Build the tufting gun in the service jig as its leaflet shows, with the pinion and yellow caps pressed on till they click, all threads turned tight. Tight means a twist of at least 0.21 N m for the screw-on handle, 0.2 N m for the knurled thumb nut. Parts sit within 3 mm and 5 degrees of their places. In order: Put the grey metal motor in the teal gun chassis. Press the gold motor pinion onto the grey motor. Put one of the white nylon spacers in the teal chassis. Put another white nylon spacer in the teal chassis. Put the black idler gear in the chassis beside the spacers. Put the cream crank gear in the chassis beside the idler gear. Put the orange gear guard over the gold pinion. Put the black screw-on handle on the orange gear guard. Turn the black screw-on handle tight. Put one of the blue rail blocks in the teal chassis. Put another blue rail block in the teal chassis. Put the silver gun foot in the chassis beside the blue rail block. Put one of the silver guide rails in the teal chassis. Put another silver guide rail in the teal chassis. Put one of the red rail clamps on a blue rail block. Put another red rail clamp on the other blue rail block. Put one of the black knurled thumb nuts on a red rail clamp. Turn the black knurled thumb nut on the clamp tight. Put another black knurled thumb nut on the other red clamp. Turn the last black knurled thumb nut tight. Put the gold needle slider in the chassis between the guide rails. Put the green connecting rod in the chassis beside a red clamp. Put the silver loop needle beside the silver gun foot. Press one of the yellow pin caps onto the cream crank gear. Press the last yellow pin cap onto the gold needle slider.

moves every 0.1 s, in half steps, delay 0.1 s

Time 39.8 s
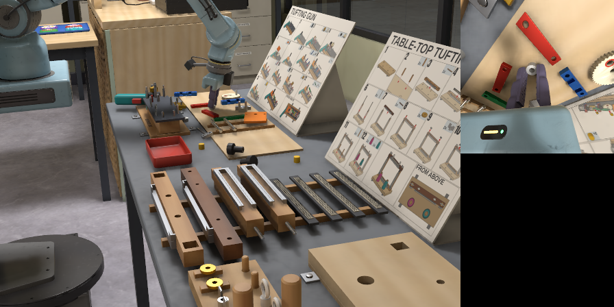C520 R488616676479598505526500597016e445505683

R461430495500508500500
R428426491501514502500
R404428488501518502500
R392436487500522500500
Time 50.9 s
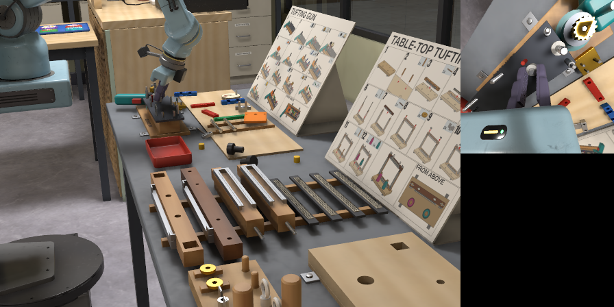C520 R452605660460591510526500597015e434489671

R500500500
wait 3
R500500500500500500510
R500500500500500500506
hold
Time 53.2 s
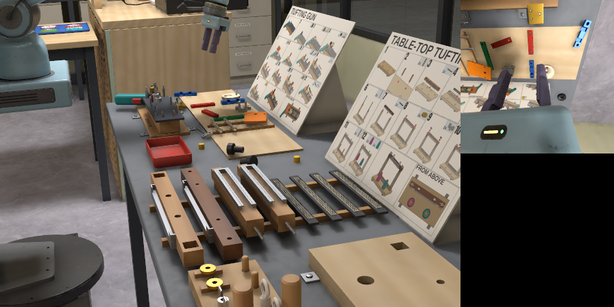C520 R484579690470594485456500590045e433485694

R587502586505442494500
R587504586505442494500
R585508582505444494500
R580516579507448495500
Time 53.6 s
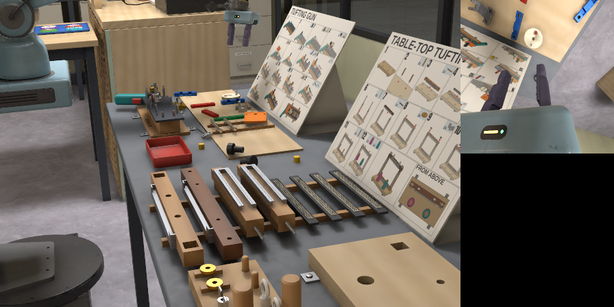C520 R505580711484596478419500558045e441498704

R569546566508456497500
R554578551505466497500
R531602527502480499500
R511604509502494499500
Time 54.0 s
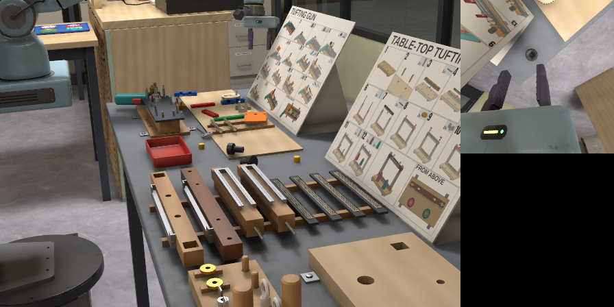C520 R520589726493597479404500528046e448518712

R503590501
R502566499
R500540500
R500522500
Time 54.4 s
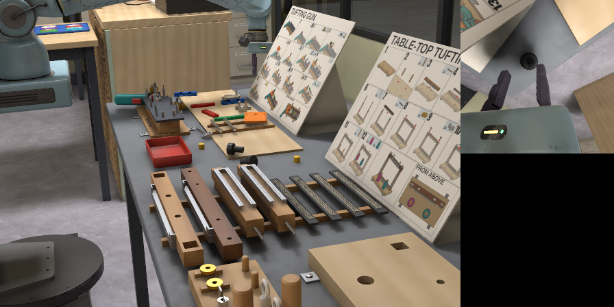C520 R521608727494598479403500525045e451531713

R500510500
hold
hold
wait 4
R501516504
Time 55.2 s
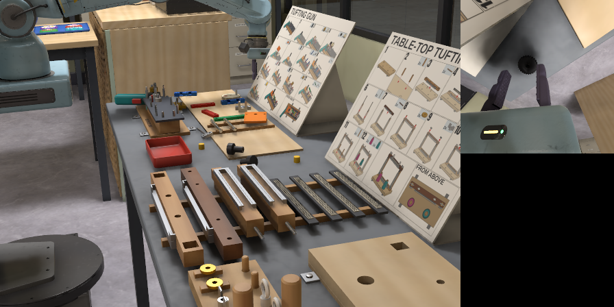C520 R521611727494598479403500525045e451533713

R502532511
R501540509
R502536503500500500484
R504522499
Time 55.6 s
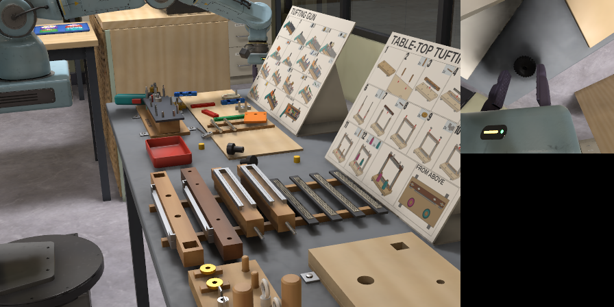C520 R521616729494598479403500525045e452538715

hold
R502500499
hold
R502500499
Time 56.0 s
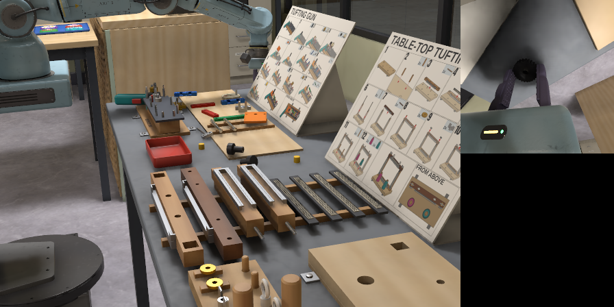C520 R522619729494598479403500525036e452542715

R500498500500500500491
R500500500
hold
R500496500
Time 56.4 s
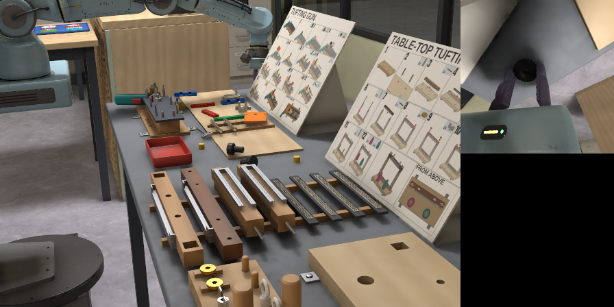C520 R522619729494598479403500526036e452542715

R500474500
R500446500
R500410500
R498384497
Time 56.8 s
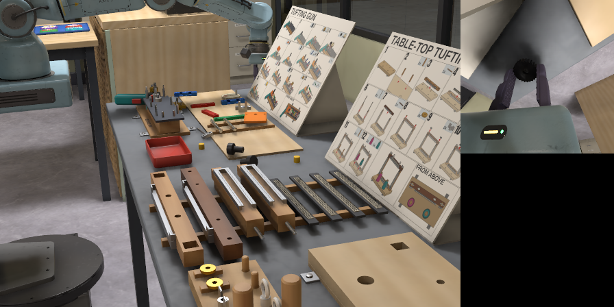C520 R522613729495598479403500525036e452537715

R485378488500510500500
R469392475498524501500
R449426460498538501500
R433468451501546502500
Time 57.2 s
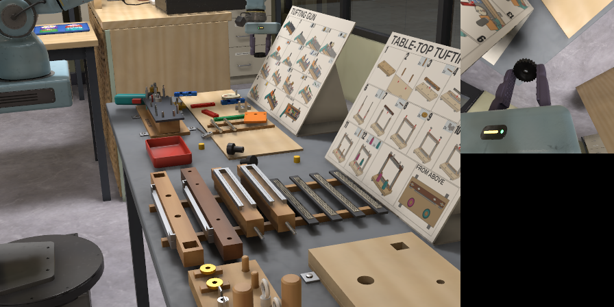C520 R519588726493598479406500534036e448517712

R426486444501552502500e466410453
R414492435500562500500e462414448
R406498429500570500500e457418452
R398500424501576502500
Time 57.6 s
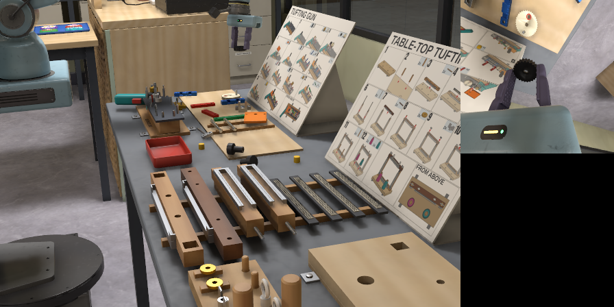C520 R503583714486598484426500567036e440496703

R397500423501576502500
R398500422500576500500
R397500420500576500500
R397500420501576502500
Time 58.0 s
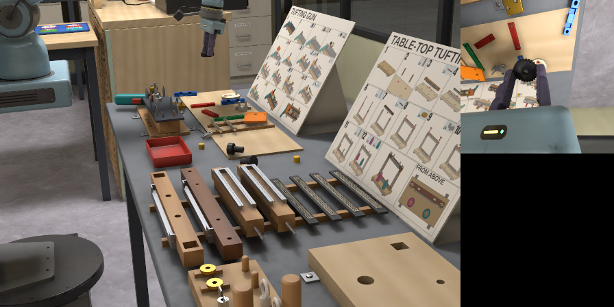C520 R481583697480598494474500597036e429480693

R400502421501576502500
R403510425499574503500
R414522435498564501500
R445540455500542500500
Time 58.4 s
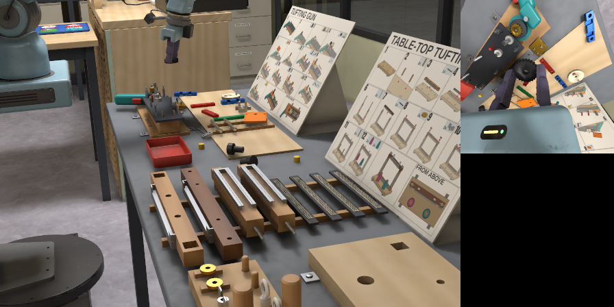C520 R459584680480598507531500595036e419470684

R474550476500520500500
R493540493
R497524499500502500500
R500510500
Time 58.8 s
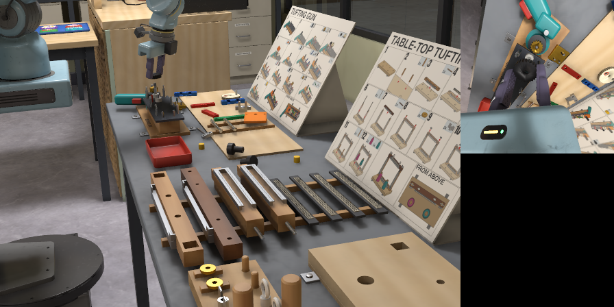C520 R451593674481598510549500587036e421472679

hold
hold
hold
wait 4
R499504498499500503500
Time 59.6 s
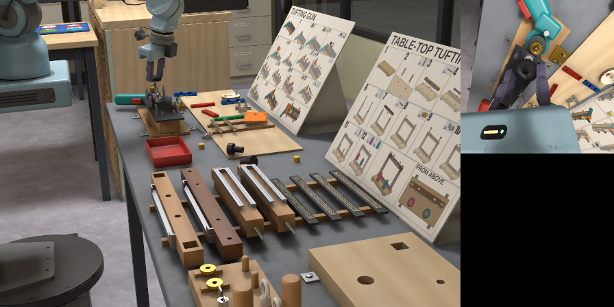C520 R451594674481598511550500587036e421473679

R499508496501500504500
R501510497
R500510500
R498512501
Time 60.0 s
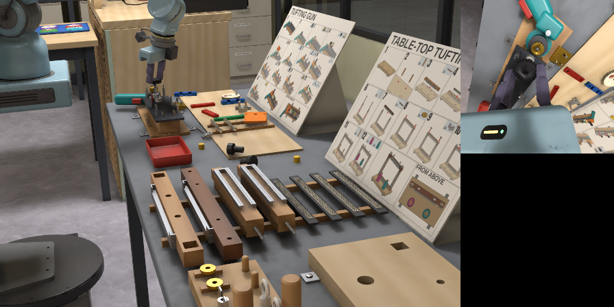C520 R451596673479597511550501587036e423474679

R500512500
R500512500
R500512500
R500510500
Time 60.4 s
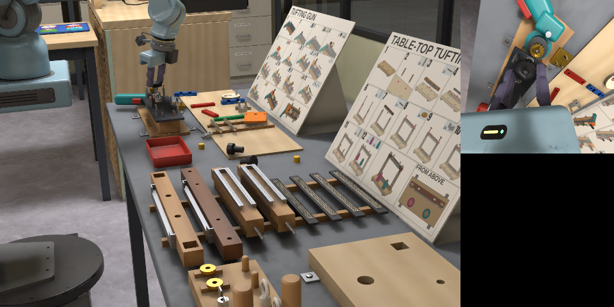C520 R451598673479597511550501587036e425476678

R500510500
R500512500
R500512500
R500510500
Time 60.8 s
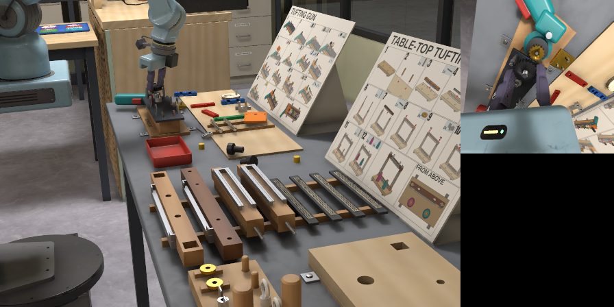C520 R451601673479597511550501587036e426478678

R500510500
R500512500
R500512500
R500510500
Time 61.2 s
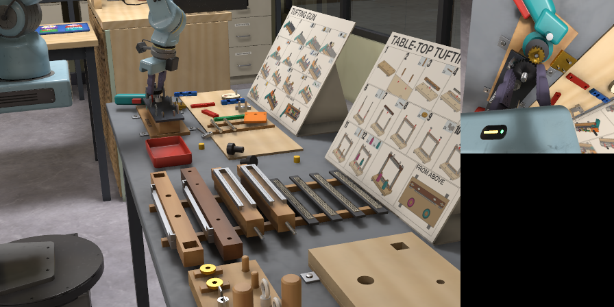C520 R451603673479597511550501587036e428479677

hold
hold
R500500500
hold
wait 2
